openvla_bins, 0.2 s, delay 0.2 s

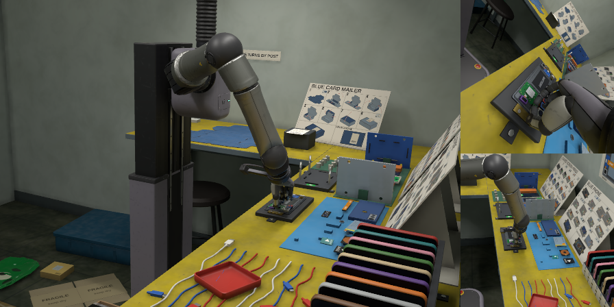R 140 154 1425, -4 97 25, 46 -20 86, 0, tips 14 29 90, 16 46 92, 6 37 56, -8 34 50. Base. Camera 515, 4 -97 -24

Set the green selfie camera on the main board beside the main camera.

128 130 129 133 128 139 1 128 128 128 128 128 128 128 128 128 128 129 127 128 128 128
